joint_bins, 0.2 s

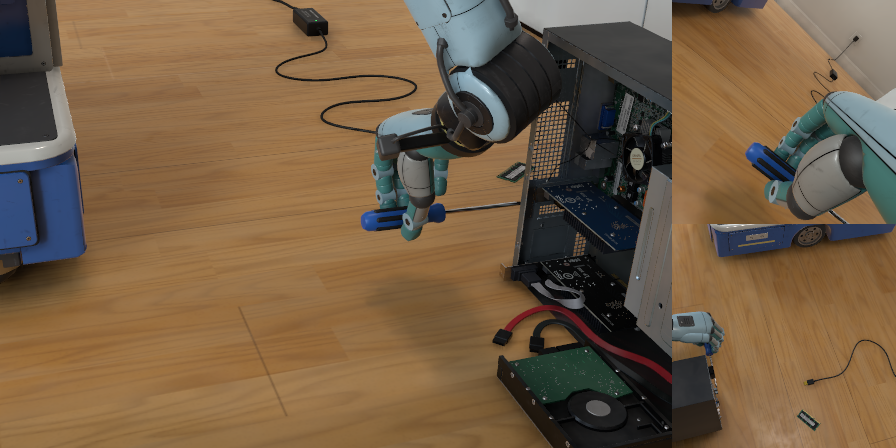R joints -60 106 9 31 43 69 -154, 443 609 94, -18 6 -98, -98 -7 18, 18, tips 18 38 148, 25 74 149, 4 73 150, -14 71 145, -33 71 130. Camera 1283 236 573, -83 29 -47, 32 95 3

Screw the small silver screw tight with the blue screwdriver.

120 102 146 151 121 90 129 8 128 125 128 128 129 128 128 129 128 128 128 128 128 128 128
